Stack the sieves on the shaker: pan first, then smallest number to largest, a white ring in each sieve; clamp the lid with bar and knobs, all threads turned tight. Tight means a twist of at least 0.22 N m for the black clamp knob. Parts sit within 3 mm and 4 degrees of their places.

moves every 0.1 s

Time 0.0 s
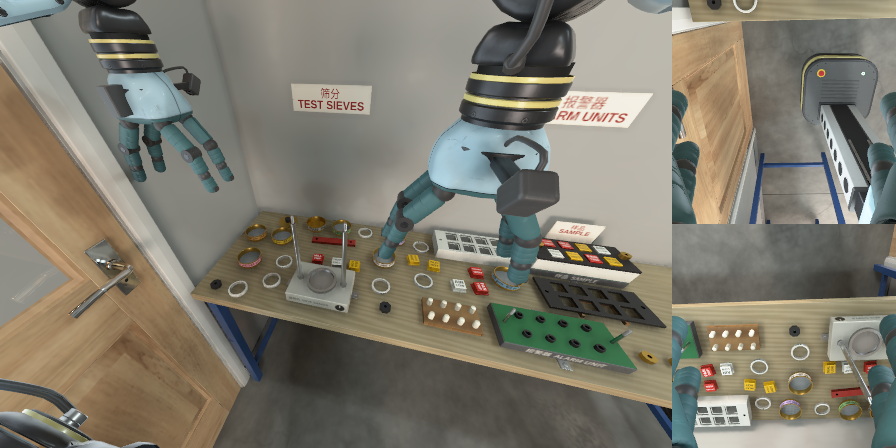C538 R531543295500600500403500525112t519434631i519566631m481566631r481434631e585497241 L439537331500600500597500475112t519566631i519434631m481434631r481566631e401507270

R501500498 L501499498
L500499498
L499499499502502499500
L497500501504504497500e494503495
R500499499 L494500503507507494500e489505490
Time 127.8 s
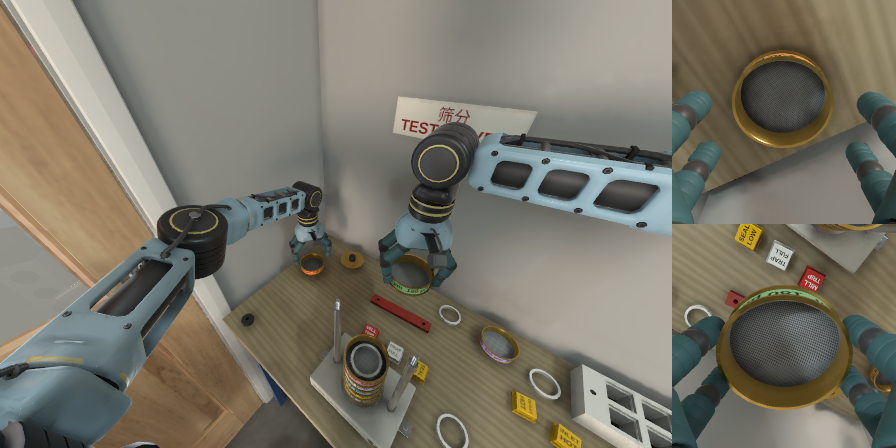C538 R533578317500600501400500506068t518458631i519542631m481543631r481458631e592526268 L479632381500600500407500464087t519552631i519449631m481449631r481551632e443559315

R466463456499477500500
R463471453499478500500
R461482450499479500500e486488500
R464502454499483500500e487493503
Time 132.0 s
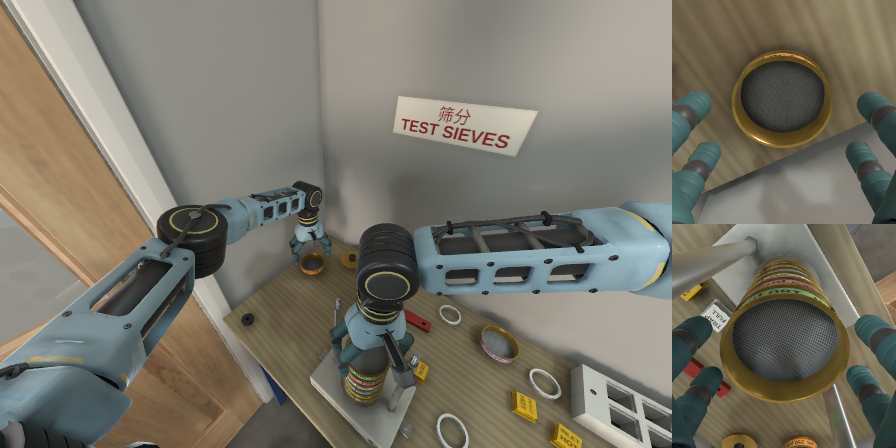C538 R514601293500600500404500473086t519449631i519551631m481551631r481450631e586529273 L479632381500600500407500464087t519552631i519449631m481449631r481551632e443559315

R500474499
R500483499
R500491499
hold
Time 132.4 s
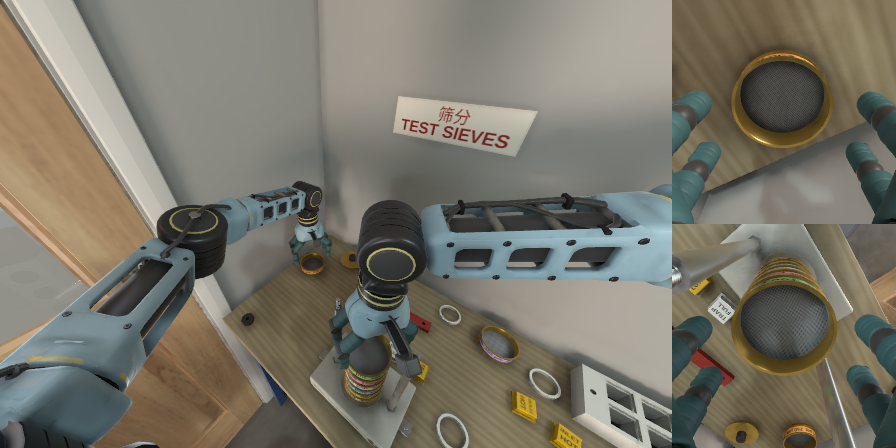C538 R514594293500600500404500473086t519449631i519551631m481551631r481450631e586527272 L479632381500600500407500464087t519552631i519449631m481449631r481551632e443559315

hold
hold
R500486499t500512500i500488500m500489500r500512500
R501470499e500487493
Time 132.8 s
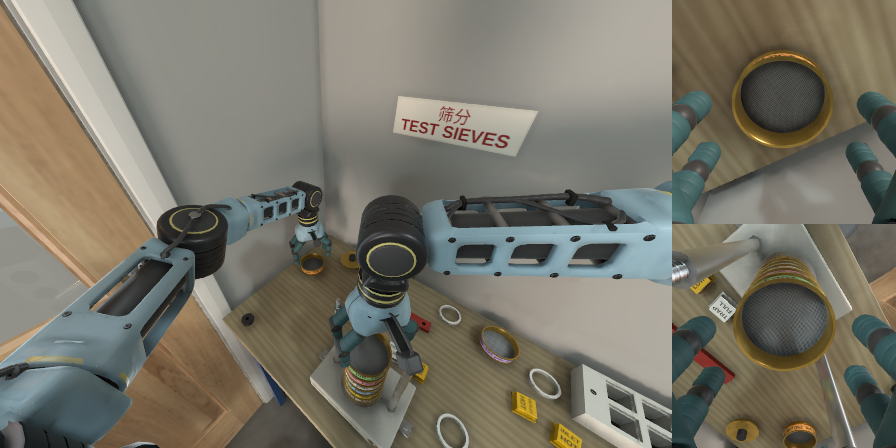C538 R514591293500600500404500472075t519455631i519546631m481547631r481454631e586526272 L479632381500600500407500464087t519552631i519449631m481449631r481551632e443559315

R502454498t500512500i500488500m500489500r500512500
R506446496t500512500i500489500m500489500r500511500
R519449488497502499500t500512500i500488500m500488500r500512500
R534458481494506498500t500512500i500488500m500488500r500512500
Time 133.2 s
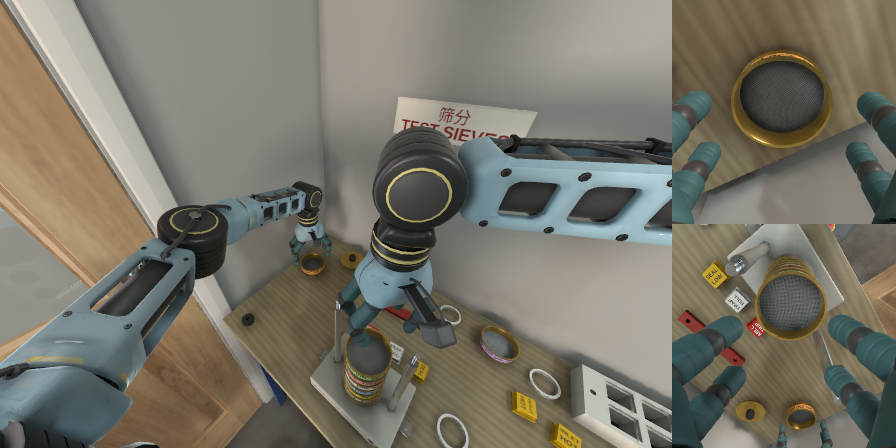C538 R518573291500600499403500474047t519470631i519532631m481533631r481468631e589521267 L479632381500600500407500464087t519552631i519449631m481449631r481551632e444560315

R549475474491509498500t500512500i500488500m500488500r500512500e535498473
R557491471489512497500t500512500i500488500m500487500r500513500e541506470
R559507469487513497500t500512500i500487500m500487500r500513500e543515469
R556520470485514498500t500506500i500488500m500487500r500511500e541523471
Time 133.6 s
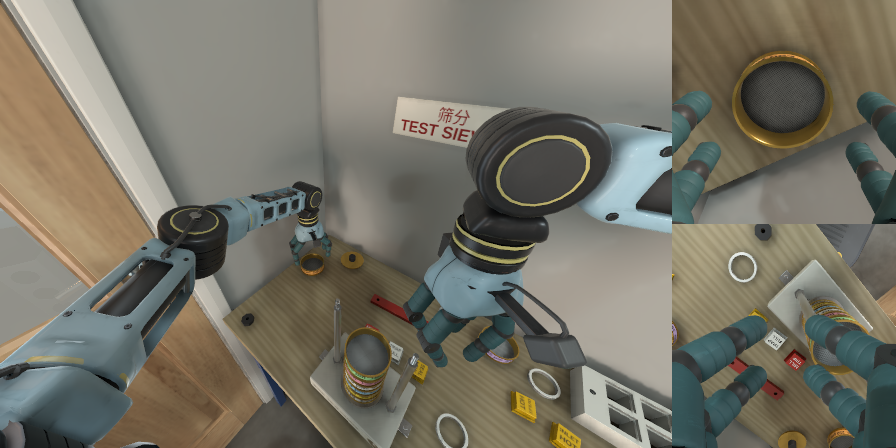C538 R537571281501599486401500488019t519484631i519519631m481519632r481482631e602522257 L479632381500600500407500464087t519552631i519449631m481449631r481551632e443560315

R548535474484515498500t500505500i500494500m500494500r500506500e536527475
R540547479484516499500t500502499i500498499m500498499r500502499
R528558485484516499500t500506498i500494497m500494497r500507497
R519563489485515500500t500501499i500498499m500498499r500502499
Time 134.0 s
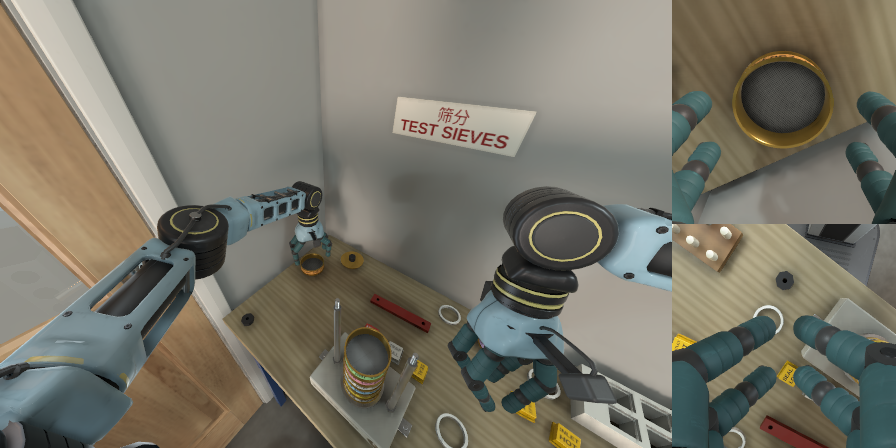C538 R550588275497594467400499508008t519489630i519512630m481513630r481488630e614533249 L479632381500600500407500464087t519552631i519449631m481449631r481551632e443560315

R512566493485515501500t500503499i500494498m500493498r500506498e509532503
R510566494486515502500t500505498i500490496m500490496r500510496e506531504
R509566495487515502500t500509496i500486494m500486494r500514494e504532505
R509565495488514503500t500507498i500489496m500489496r500510496e503530504
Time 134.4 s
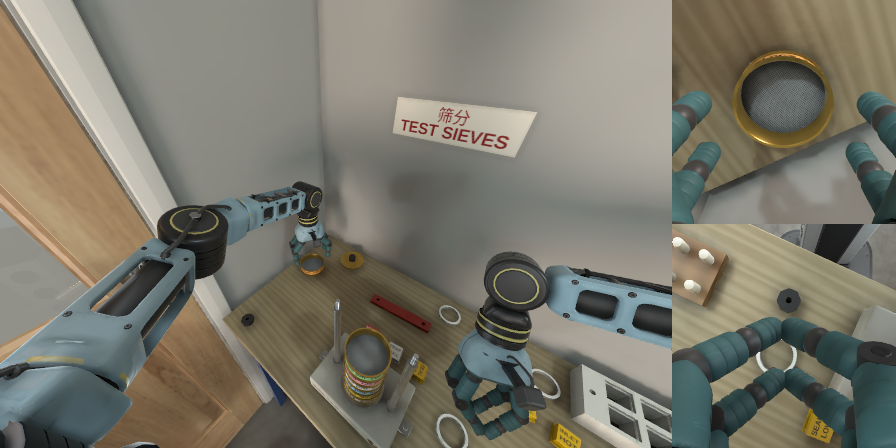C538 R554612272487587452403500526000t519493628i519505627m481506628r481494628e617545250 L479632381500600500407500464087t519552631i519449631m481449631r481551632e443560315

R507561496490512503500t500495503i500507504m500506503r500493503
R505555497491510503500r500493503
R503545498494508502500i500507503
R501535498496506502500
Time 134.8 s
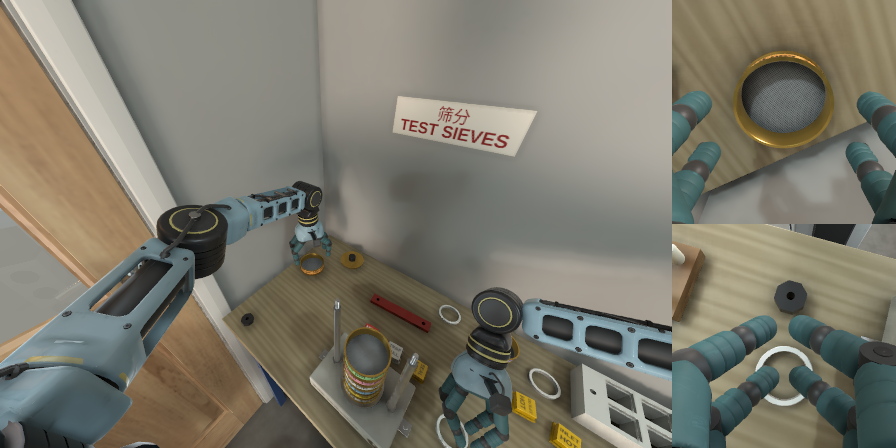C538 R556631271477580444407500537007t519488631i519511631m481511631r481488631e617554252 L479632381500600500407500464087t519552631i519449631m481449631r481551632e443559315

R500521499498504501500
R500509499
hold
hold
hold
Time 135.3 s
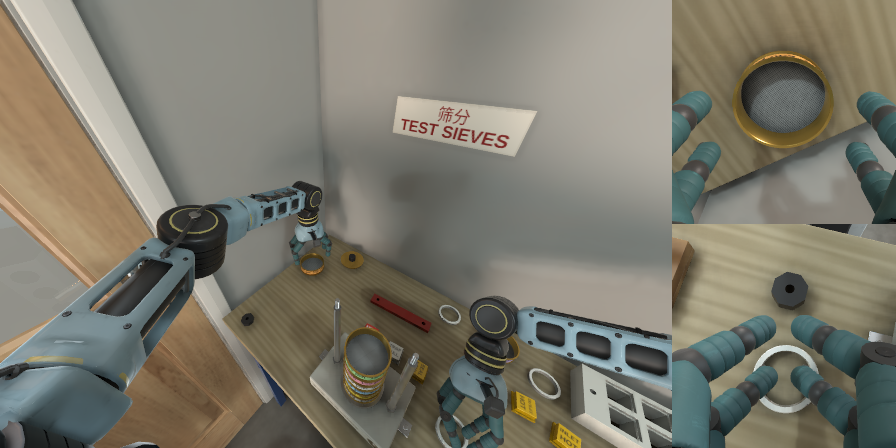C538 R556635271475579444408500540008t519488631i519512631m481512631r481488631e617557252 L479632381500600500407500464087t519552631i519449631m481449631r481551632e443559315

hold
hold
R499500500
hold
hold
R499499499
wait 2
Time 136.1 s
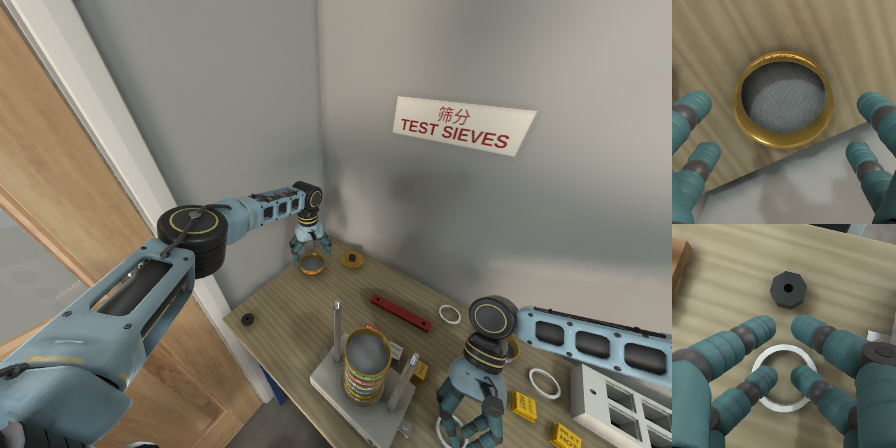C538 R555634272475579444408500540008t519488631i519512631m481512631r481488631e616557253 L479632381500600500407500464087t519552631i519449631m481449631r481551632e443559315

R499507499
R499515499
R499519498
R500517499
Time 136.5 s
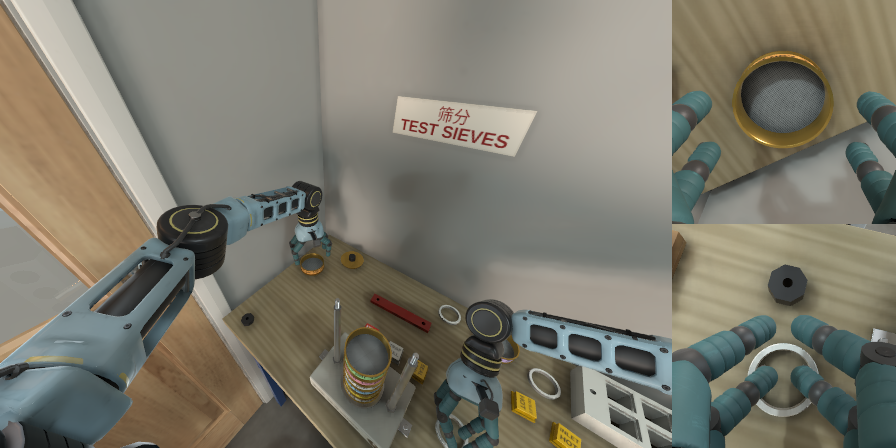C538 R555639272475579444408500540008t519488631i519512631m481512631r481488631e616559254 L479632381500600500407500464087t519552631i519449631m481449631r481551632e443559315

R500514499
R500511499
R499507499e498501503
Re498500503
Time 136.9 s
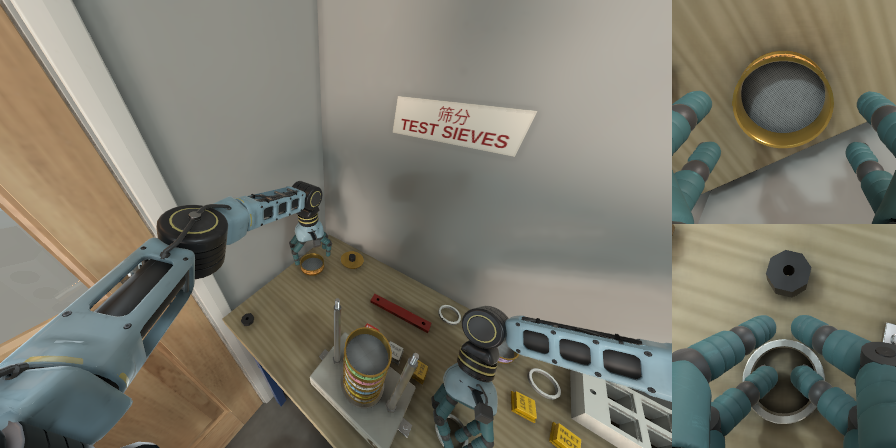C538 R555643271475579444408500540008t519488631i519512631m481512631r481488631e615561255 L479632381500600500407500464087t519552631i519449631m481449631r481551632e443559315

hold
hold
hold
Rt500495500i500506500m500506500r500495500
Rt500491500i500510500m500510500r500491500
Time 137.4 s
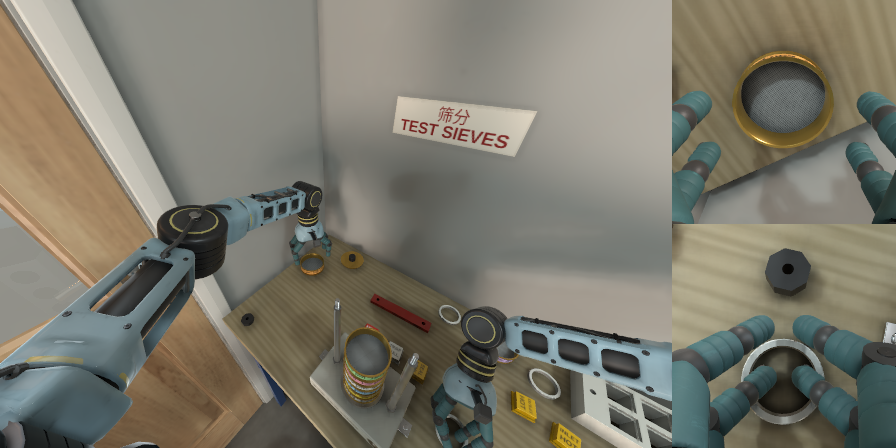C538 R555643272475579444408500540013t519485631i519515631m481514631r481486631e615561255 L479632381500600500407500464087t519552631i519449631m481449631r481551632e443559315

Rm500509500
Rr500493500
R500500499i500502500m500507501r500492501
Rm500508502r500491502
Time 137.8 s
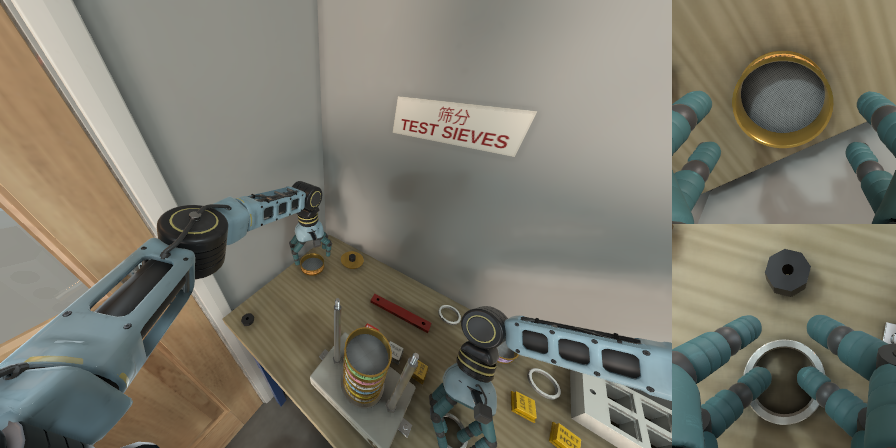C538 R555643272476579444408500540027t519479631i519522631m481517630r481483630e615561255 L479632381500600500407500464087t519552631i519449631m481449631r481551632e443560315

R500498499m500509502r500491502
R500487499m500510502r500490502
R500472499m500511502r500490502
R499456499500501500500m500511502r500489502e507481492
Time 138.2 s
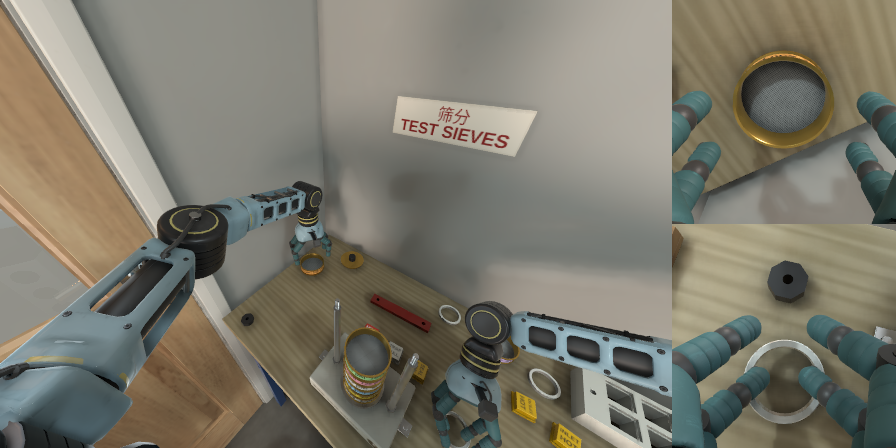C538 R555637271475579444408500540027t519479631i519522631m481518630r481482630e616559253 L479632381500600500407500464087t519552631i519449631m481449631r481551632e443559315

R498446499500502500500m500512502r500488502e507476489 Le503501500
R497439500499504500500m500513502r500487502e507475487
R496440500499504500500e505479489
R497457500499503500500m500514503r500486503e502486494
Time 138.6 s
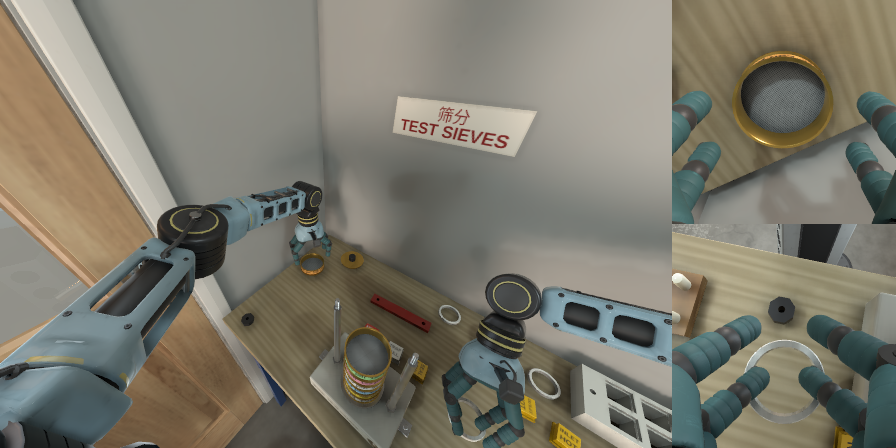C538 R554617272473579445410500544027t519479631i519522631m481518630r481482630e619551249 L479632381500600500407500464087t519552631i519449631m481449631r481551632e443560315

Rm500515503r500485503
R499494499m500516503r500484503
Rm500517503r500483503
Rm500518503r500482503
R500497499m500519503
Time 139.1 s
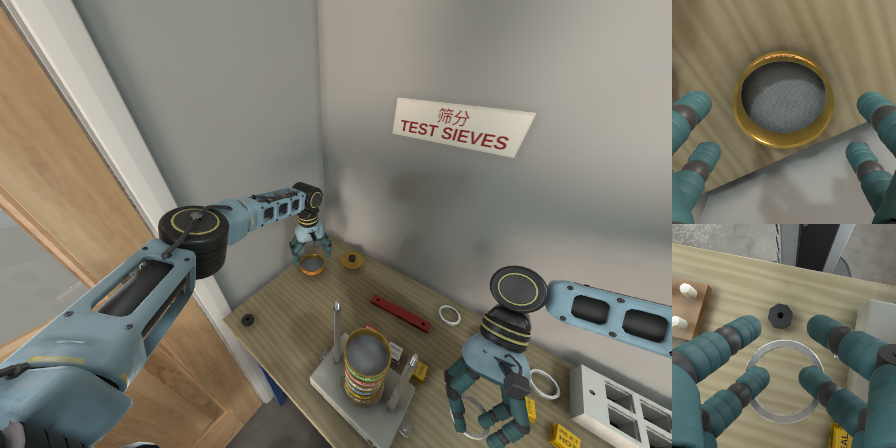C538 R554614272473579445410500545027t519479631i519522631m481518630r481482630e619550248 L479632381500600500407500464087t519552631i519449631m481449631r481551632e443560315

R500486499500501500500m500520503r500481503
R499472499500502500500r500480503
R499457499500503500500m500521503r500479503
R499447499500504500500m500522503r500478503e501484491
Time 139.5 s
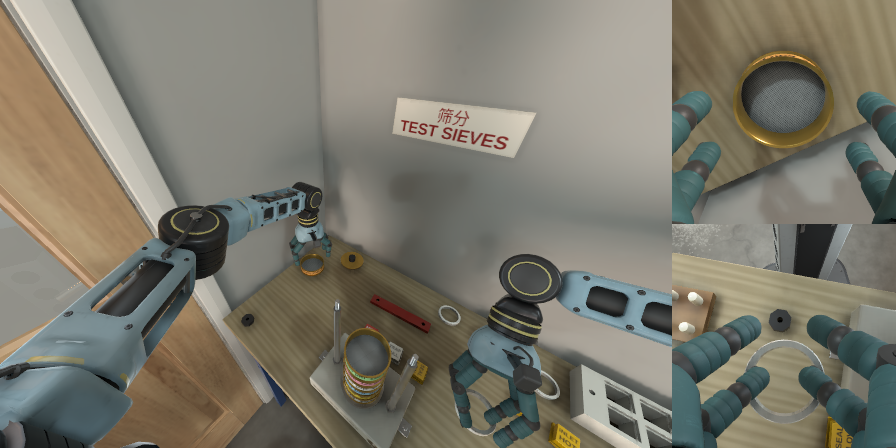C538 R554606272472579446411500546027t519479631i519522631m481518630r481482630e619547246 L479632381500600500407500464087t519552631i519449631m481449631r481551632e443560315

R499440499500504500500m500523503r500477503e500480491
R496437500499505500500m500524503e498479494
R489438504499505500500m500525503r500476503e493476502
R479441508499505500500m500526503r500475503
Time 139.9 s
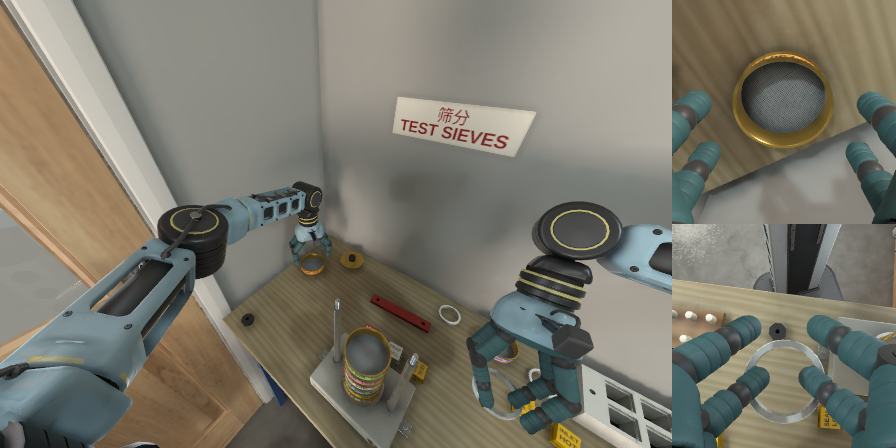C538 R553584273468579448414500552027t519479631i519522631m481518630r481482630e619539243 L479632381500600500407500464087t519552631i519449631m481449631r481551632e443560315

R465452514499505501500m500527503r500474503
R454464518499506501500m500527502r500473503
R445478522499506501500m500528502r500472503e469481537
R441489524500506500500m500529502e464484539
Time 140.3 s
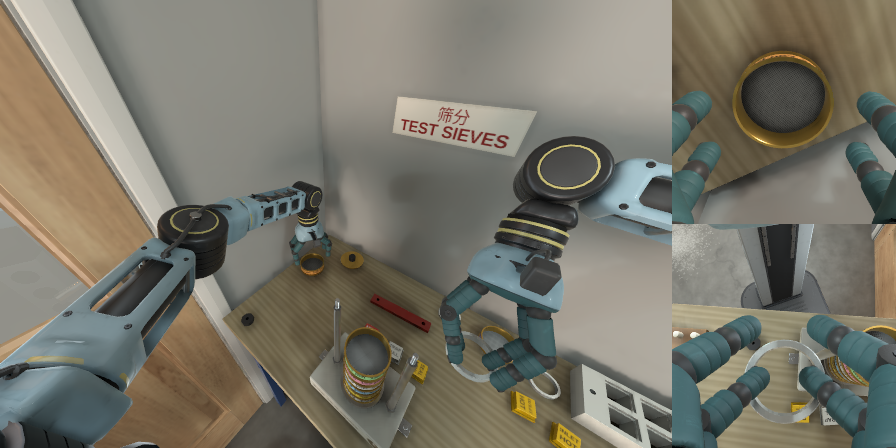C538 R538570279465579449418500557027t519479631i519522631m481518630r481482630e611531253 L479632381500600500407500464087t519552631i519449631m481449631r481551632e443559315

R439498525500506500500m500530502r500470502e462494541
R441505524500505501500m500531502e463510543
R449519521500504501500r500469502e469522539
R460535516m500532502r500468502e475525531
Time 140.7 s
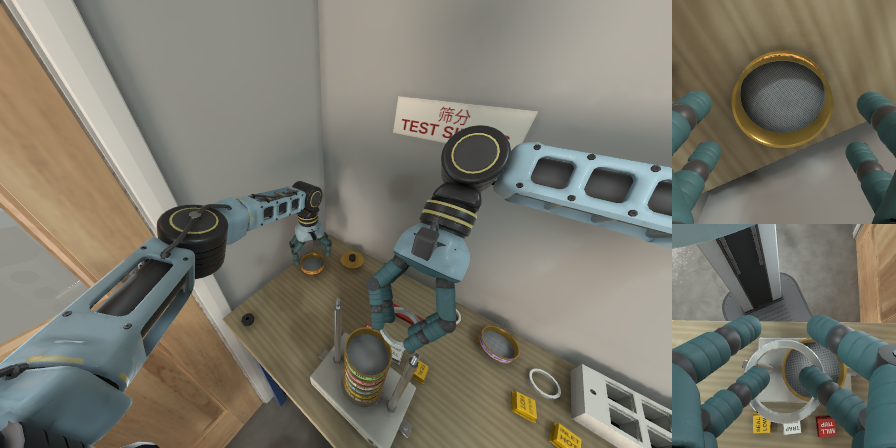C538 R518571288463579451421501561027t519479631i519522631m481518630r481482630e598532267 L479632381500600500407500464087t519552631i519449631m481449631r481551632e443559315

R475546509501502501500m500533502r500467502e487524519
R488549503m500534501r500466501e495522511
R497546500m500535501r500465501e500520506
R500541499m500536501e501518504
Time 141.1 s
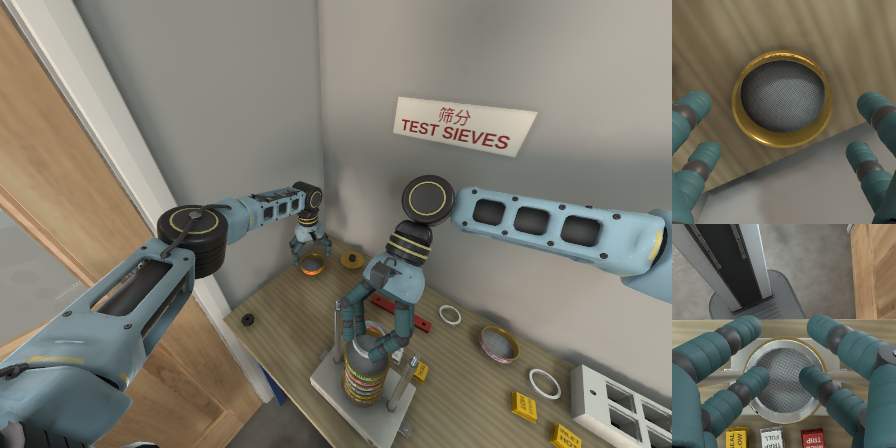C538 R512587291462578451422501562027t519479631i519522631m481518630r481482630e595540272 L479632381500600500407500464087t519552631i519449631m481449631r481551632e443559315

R501534499m500537501r500464501e501515503
R500526499r500463501
R500516498m500538501r500462501
R500507498m500539500r500461500
